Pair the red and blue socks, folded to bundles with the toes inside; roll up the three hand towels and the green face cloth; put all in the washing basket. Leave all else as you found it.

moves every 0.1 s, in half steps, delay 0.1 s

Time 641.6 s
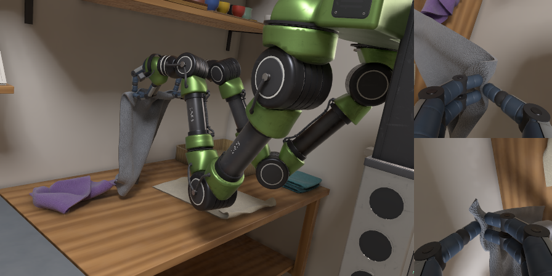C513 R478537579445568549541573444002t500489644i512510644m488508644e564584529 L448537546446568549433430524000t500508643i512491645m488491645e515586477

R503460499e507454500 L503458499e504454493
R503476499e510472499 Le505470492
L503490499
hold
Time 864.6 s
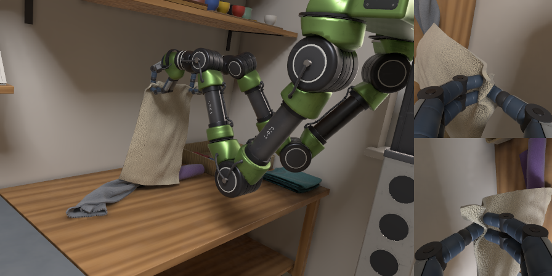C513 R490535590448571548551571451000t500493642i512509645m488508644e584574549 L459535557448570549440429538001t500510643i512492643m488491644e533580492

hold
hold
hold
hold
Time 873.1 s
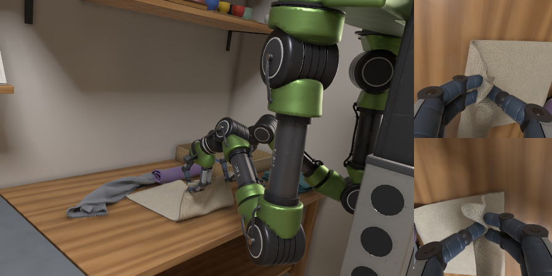C513 R533605555484598514570522432000t500493642i512509645m488508644e629592519 L502605521484598515425478563001t500509643i512492644m488490645e549592430

hold
L505504496
hold
hold
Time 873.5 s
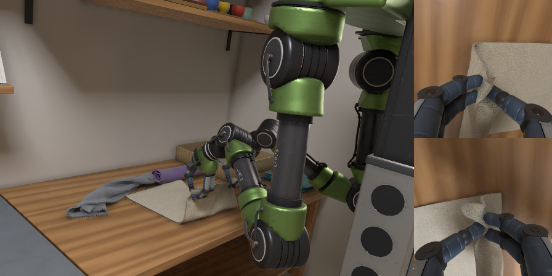C513 R535608553486598513570519431000t500493642i512509645m488508644e632592518 L505608519485598513425480563001t500509643i512492644m488490645e550592426

hold
hold
R501500498
R499500497
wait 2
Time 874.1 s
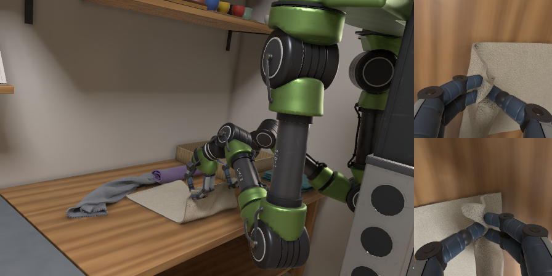C513 R535608552486598513570519431000t500493642i512509645m488508644e632592518 L505608519485598513425481563001t500509643i512492644m488490645e550592426

hold
R508510491498500499500 L511512490498500496500
R518524483498500496500 L518524483496500495500
R525532476496500495500 L525534476494500494500
R528534475496500495500 L528534475496502495500
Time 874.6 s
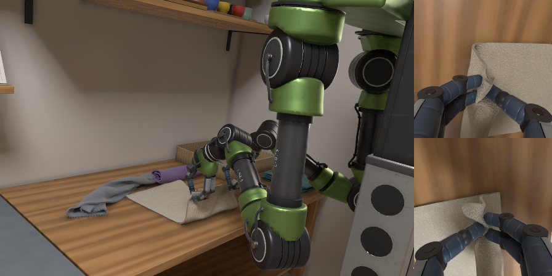C513 R536610551487598512571518431000t500493642i512509645m488508644e634592518 L506610518487598512424482563001t500509643i512492644m488490645e550591424

R528534475496500495500 L528534475494500494500
R528536475494500494500 L526536474495500492500
R528536475493500493500 L526536474494500491500
R527538477493500493500 L526536474494500491500
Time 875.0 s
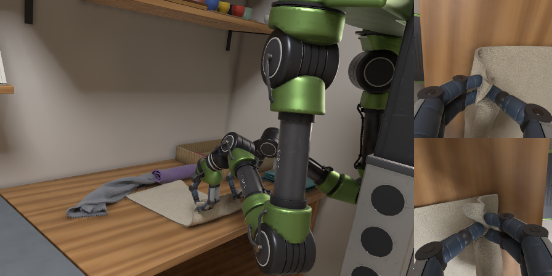C513 R540616547490599509571514431000t500493642i512509645m488508645e639590518 L510616514490599509424487564001t500509643i512492644m488490645e551590419

R527538477494500491500 L525536476493500493500
R526534478494500491500 L522534476493500493500
R517522485494500494500 L515524484
R510512492 L508512491498500496500
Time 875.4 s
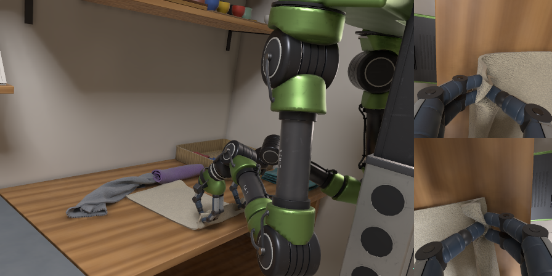C513 R544622543494600506572508431000t500493642i512509645m488508645e643590518 L514622510494600505424493564001t500509643i512492644m488490645e552589415

Rt500517491
hold
hold
hold
hold
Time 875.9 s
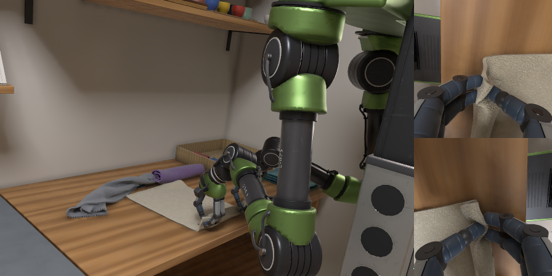C513 R546624542496600504572505430000t500493642i512509645m488508645e644589518 L516624508497600503423495564001t500509642i512492644m488490645e552589414

hold
L498500499
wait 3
Rt500515492i500486494m500487494 L500498500t500483491i500511495m500514493
R500498500499500497500t500505498i500495498m500496498 L500498500498500499500t500494497i500503499m500506498
R499498502498500496500t500491503i500506501m500507501 L500498500497500498500t500506502i500493502m500495501
Rt500488504i500508502m500509502 L500498500t500510503i500490503m500492502
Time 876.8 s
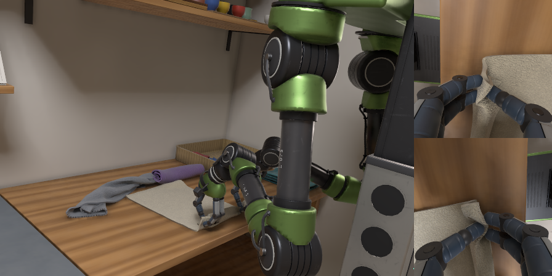C513 R546624542497600503572505430000t500493642i512510645m488509645e644589518 L515624508497600503423496564002t500510643i512491644m488490645e552589414

R499500502497500498500t500482504i500513501m500513502 L500498500498500496500t500514503i500486503m500488502
R500498500497500498500t500487503i500507501m500507502 L499496502498502496500t500509502i500492502m500493501
R499496502496500495500t500485501i500507500m500507500 L499494502t500508500i500493500m500493500
R497490501m500504500 L498490503497500498500t500503500i500497500m500497500
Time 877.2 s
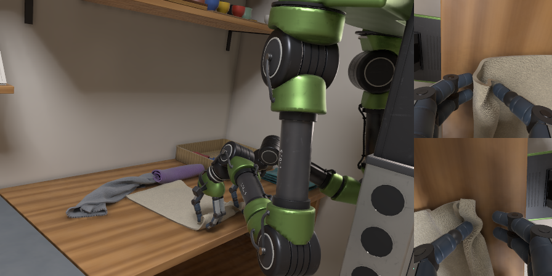C513 R546623542498600501572502430026t500477646i512521647m488520647e642590517 L515623508499600501424498565026t500522646i512479647m488480647e552589416

R495482504t500491500i500504500m500504500 L496480502t500503500i500497500m500496500
R494472506m500503500 L494470506t500502500i500498500
R491462511t500499500 L491462511
R486456515t500505500 L488458516
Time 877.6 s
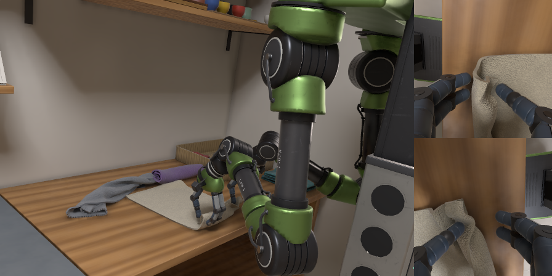C513 R545620543500600500572500430040t500467646i512524647m488524647e639591518 L514620509500600500424500564033t500526646i512476647m488476647e552590419

R479454522t500506500 L481456523
R475456529 L475454532
R469456537 L471454538
R466456542 L468456544
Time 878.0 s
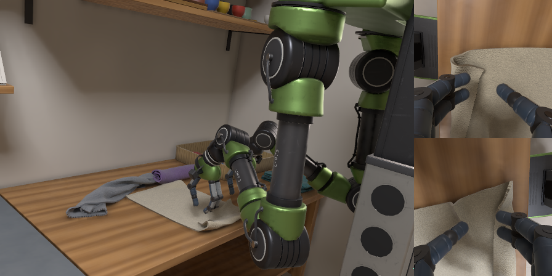C513 R541613547500600500572500430035t500473646i512525647m488525647e632592518 L511612514500600500424500564034t500526646i512475647m488475647e550592426

R465456544t500501500 L467456545
R466458542 L468458544
R479470529 L477470528
hold
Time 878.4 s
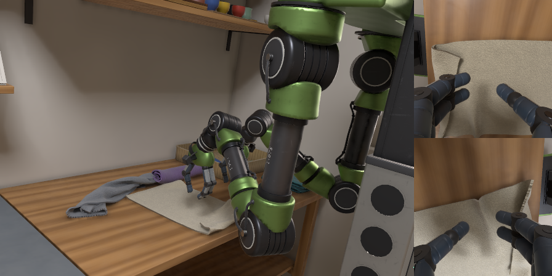C513 R536606554500600500572500430034t500473646i512525647m488525647e620593520 L506606521500600500424500564034t500526646i512475647m488475647e546593439

hold
R501496498 L503498499
hold
hold
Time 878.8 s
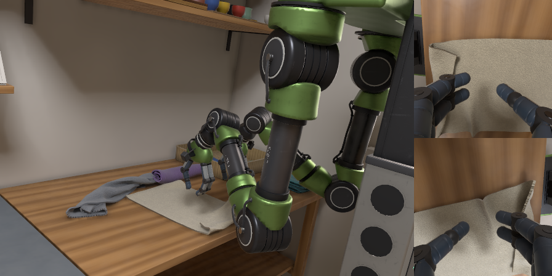C513 R534604556500600500572500430034t500474646i512525647m488525647e618593521 L504604522500600500424500564034t500526646i512475647m488475647e544592442

hold
R486498529502500504500 L490496531503502502500
R472494560506502506500 L478494564506502506500
R462492583506502509500 L469492590506502509500
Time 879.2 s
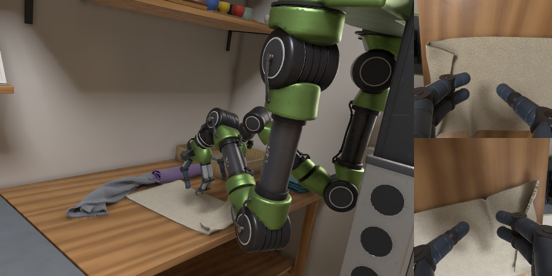C513 R534604557499600501572501430034t500474646i512525647m488525647e617592521 L504604524500600500424499565034t500526646i512475647m488475647e544592443

R460492590506502509500 L466492599508500510500
R461492591506502509500 L466492599509500508500
R461492589508502510500 L467490597509502508500
R461492589509502508500 L468492596509502508500
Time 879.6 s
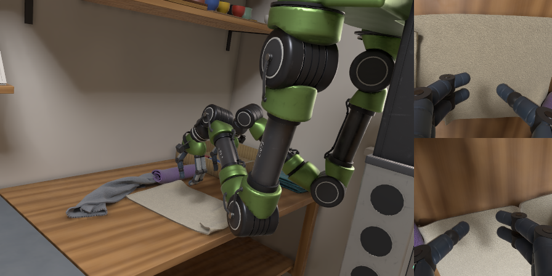C513 R526603574494600504571507430034t500474646i512525647m488525647e609592526 L497603543494600505424493565034t500526646i512475647m488475647e540591456

R461494589509500508500t500499500i500501500m500501500 L469494594508502510500t500501500i500499500m500499500
R465498589508502510500 L471498595508502510500
R468502588508504510500i500502500 L472502593509502508500t500501500i500498500m500498500
R471506588508508510500i500501500 L473504592509502508500
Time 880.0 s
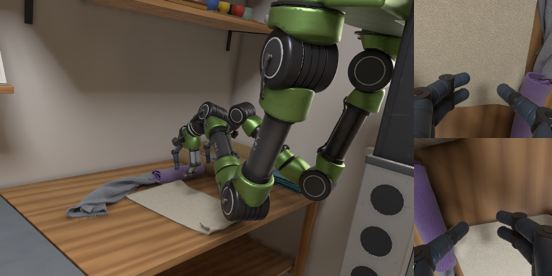C513 R519602588490599508570513430035t500473646i512525647m488526647e602590531 L492602557490599508426487565035t500527646i512475647m488475647e536587468

R472508586508508510500t500499500i500501500m500501500 L473508587509502508500t500501500
R470510585506508509500i500501500 L473508587508500510500
R470508585506506509500t500498500m500502500 L473510587508500510500t500501500i500499500m500499500
R472508586508506510500i500501500 L472508589509502508500t500501500
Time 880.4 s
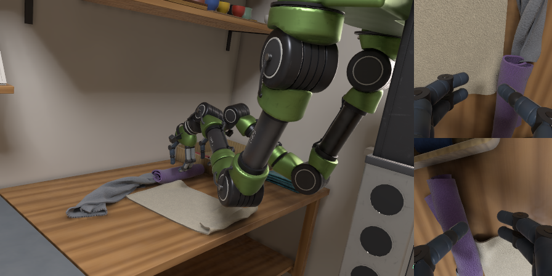C513 R513604606485598513565520427037t500472646i512527647m488527647e597588537 L486604576485598513427480565038t500528646i512473647m488473647e533583478

R473508580508506510500m500501500 L475508584507502507500
R481504557 L483504558506502506500
R490500527502504504500
hold
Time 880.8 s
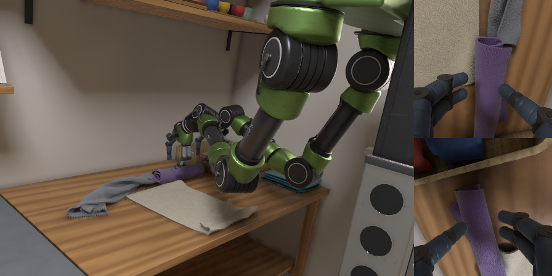C513 R509606619481597517562525426040t500471646i512527647m488528647e593586543 L482605589481597516429475565039t500529646i512473647m488473647e530577488

hold
hold
hold
R492508505 L495508504
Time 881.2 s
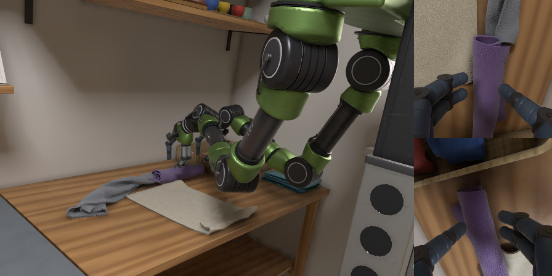C513 R509605619481597517561525425040t500471646i512527647m488528647e592585544 L482605589481597517429474565039t500529646i512473647m488473647e530577488

R484516511t500501500 L489514510
R479520515 L484518514
R476520516502498501500 L483518515501498498500
R477522514 L483518515
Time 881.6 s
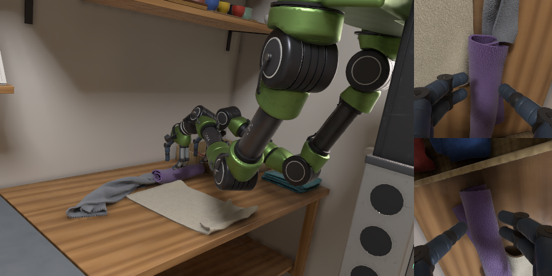C513 R506608621481597517561525425039t500471646i512527647m488528647e591585545 L481608591481597517429474565039t500529646i512473647m488473647e530576489

R477520514 L485518512
R481520512 L486518510502500501500
R487518509 L489518510
R490518508 L490516508
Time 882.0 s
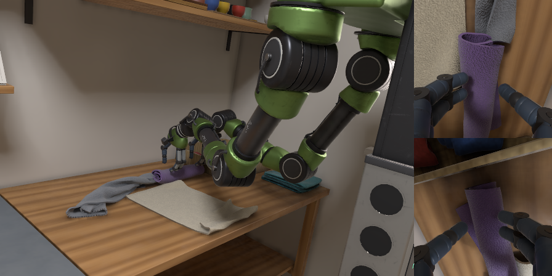C513 R502612624481597517562526426039t500472646i512527647m488528647e589583547 L477611594481597517428474565039t500529646i512473647m488473647e528575491

R490514508 L490516508
R486506510 L486508510
R483500513502500501500 L481502514502500501500
R480494516503500502500 L478494517503500502500
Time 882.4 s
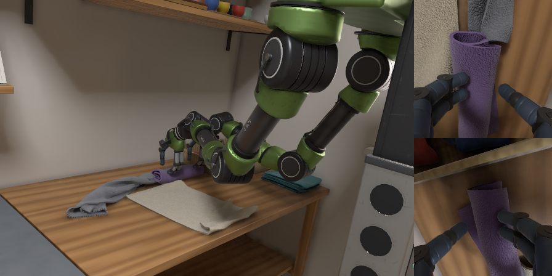C513 R500615626480597517562526426039t500472646i512527647m488528647e587582548 L475614596481597517428474565039t500529646i512473647m488473647e527573493

R479494518 L478492517
R478492519503500502500 L478492517503500502500
R477492518 L477494518
R477494518503500502500 L476494520502500504500
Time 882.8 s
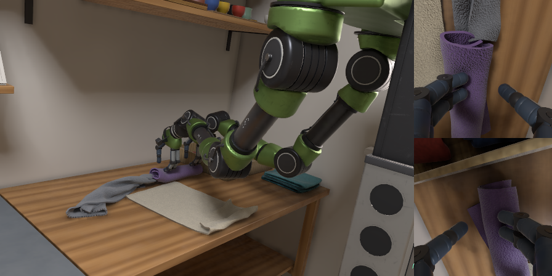C513 R496614629480596519562527426039t500472646i512527647m488528647e584580550 L471613599480596519428472564039t500529646i512472647m488473647e525571496

R477494518 L477496518
R484496514 L484496514
Rm500499500
hold
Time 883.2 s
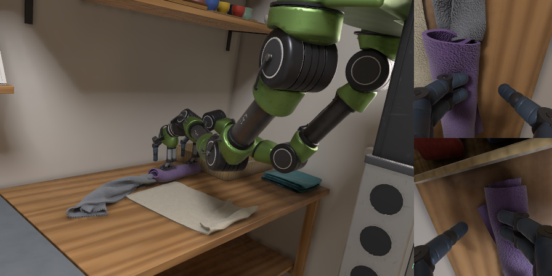C513 R492613633479596520562529427039t500472646i512527647m488528647e581578553 L468613603479596519429471564039t500529646i512472647m488473647e523567499

hold
hold
hold
hold
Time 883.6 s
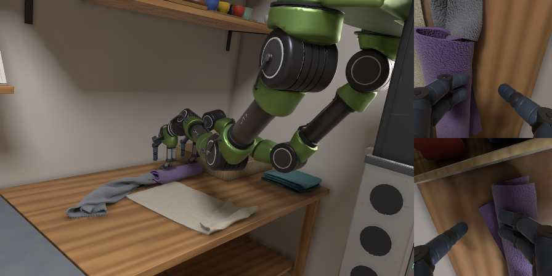C513 R492613633479596520561529427038t500472646i512527647m488527647e581578553 L468613603478596520429471564039t500529646i512472647m488473647e523567499

hold
R508492491 L509492489
R516486482497502501500 L519484481
R522482476 L526480474499500497500
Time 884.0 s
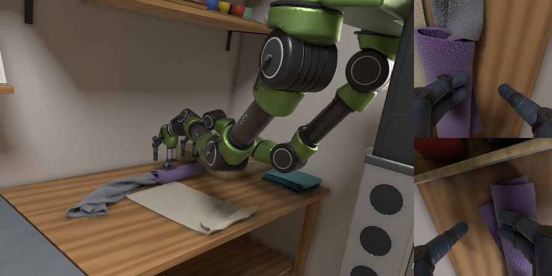C513 R493613633479596520561529427038t500472646i512527647m488527647e581578553 L468613603478596520429471564039t500529646i512472647m488473647e523567499

R525482476498502499500 L530482472
R530492472 L533494466497500498500
R535502468498500496500 L537504464497500498500
R537512464 L541512462
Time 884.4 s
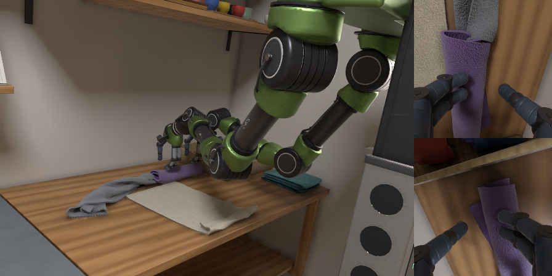C513 R498611628479596519561528426038t500472646i512527647m488527647e584580550 L473610597480596519428472564039t500529646i512472647m488473647e526571495

R537516464 L540518464
R529526473498500499500 L529526473498500499500
R517532485 L515534484
R506538494 L507540493
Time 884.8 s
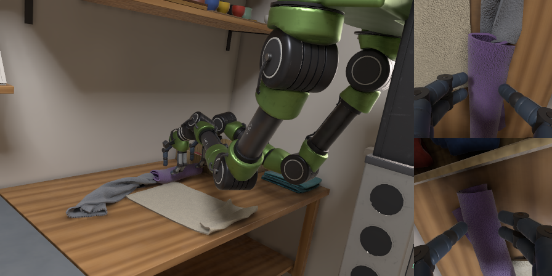C513 R503614623480596518561526425038t500472646i512527647m488527647e590584546 L479614592480596518428473564039t500529646i512472647m488473647e529576489

R498536499 L500540500
R492526505 L492528505
R486514510 L485514512
R481504514 L480504516
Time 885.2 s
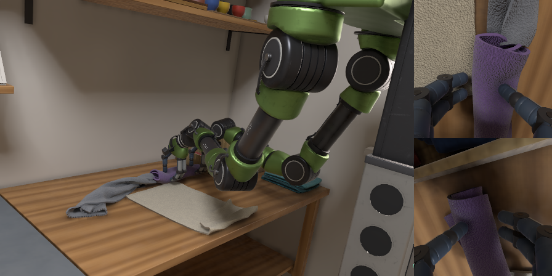C513 R503620623480597517561526425038t500472646i512527647m488527647e591584545 L479620592481597517428474565039t500529646i512472647m488473647e530577489

R479500518 L477500518
R478496519 L477496518
R478492519502500501500t500500499 L476492520502500501500
R479488518 L477490518
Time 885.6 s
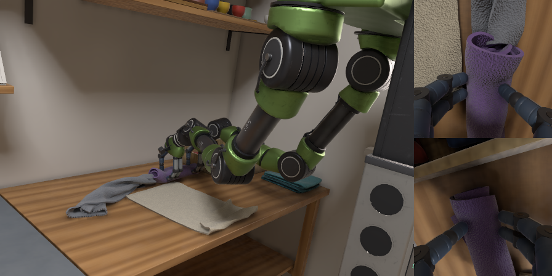C513 R499621626480597517561526425038t500472646i512527647m488527647e587582548 L475620596481597517428474565039t500529646i512472647m488473647e527574493

R480488516503500502500 L477488518503500502500
R479488518 L477488518
R478490517502500504500 L478488519503500502500
R478492517 L477490518
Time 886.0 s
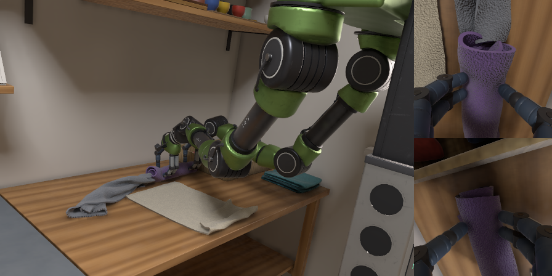C513 R496619629480596519561527426038t500472645i512527647m488527647e584580550 L471619599480596518428473564039t500529646i512472647m488473647e525570496

R479492518502500504500 L477490518502500504500
R479492518503500502500 L477492518504500505500
R479492518505500503500 L477492521
R479494518504500505500 L476494520505500503500
